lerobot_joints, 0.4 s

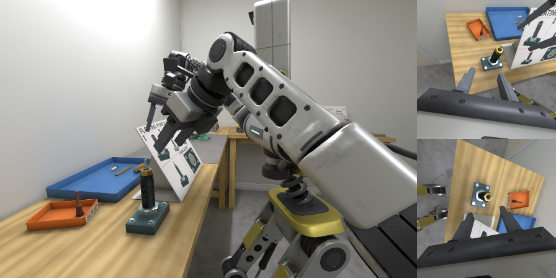R joints 137 14 -105 94 -58 71 153, 415 38 270, 29 20 -94, 93 17 33, 58. L joints 82 71 -38 130 -78 85 22, 374 201 271, 52 -44 -73, -65 -76 0, 50. Torso joints 360. Base. Camera 343 614 364, -12 -97 -20, -99 12 0
{"right_j1.pos": 137.0, "right_j2.pos": 13.9, "right_j3.pos": -104.7, "right_j4.pos": 93.7, "right_j5.pos": -58.2, "right_j6.pos": 71.1, "right_j7.pos": 153.3, "right_grip.pos": 53, "left_j1.pos": 81.9, "left_j2.pos": 71.0, "left_j3.pos": -38.2, "left_j4.pos": 129.8, "left_j5.pos": -78.0, "left_j6.pos": 84.8, "left_j7.pos": 21.7, "left_grip.pos": 46, "t1.pos": 360.1, "forward.pos": 0.0, "left.pos": 0.0, "turn_left.pos": 0.0}

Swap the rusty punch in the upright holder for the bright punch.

{"right_j1.pos": 139.1, "right_j2.pos": 17.7, "right_j3.pos": -104.3, "right_j4.pos": 99.9, "right_j5.pos": -60.6, "right_j6.pos": 67.2, "right_j7.pos": 156.2, "right_grip.pos": 53, "left_j1.pos": 81.9, "left_j2.pos": 71.0, "left_j3.pos": -38.3, "left_j4.pos": 129.8, "left_j5.pos": -78.1, "left_j6.pos": 84.9, "left_j7.pos": 21.7, "left_grip.pos": 46, "t1.pos": 360.1, "forward.pos": 0.0, "left.pos": 0.0, "turn_left.pos": 0.0}
